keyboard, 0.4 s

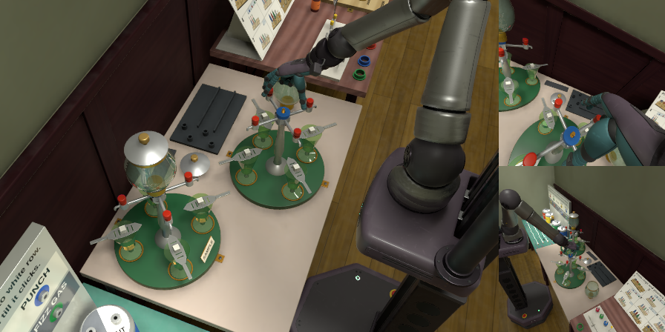R 120 997 959, -10 97 -20, -89 0 45, 96, tips 15 -12 123, 24 106 124, 6 106 125, -10 40 66, -22 39 59. Base. Camera 1335, 2 81 59, 100 -2 0

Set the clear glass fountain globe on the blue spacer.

> d7 f10 w75 i1 l1
